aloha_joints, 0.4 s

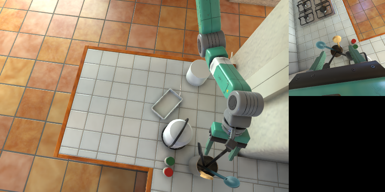R joints 0 45 14 80 -18 -87 -167, 693 -153 381, 53 -28 -80, -51 -86 -4, 74. Torso joints 408. Base. Camera 641 -417 1086, -31 10 -94, 29 96 1
[0.002, 0.779, 0.246, 1.392, -0.317, -1.510, -2.920, 0.67, 0.408, 0.000, 0.000, 0.000]

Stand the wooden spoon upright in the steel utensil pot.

done
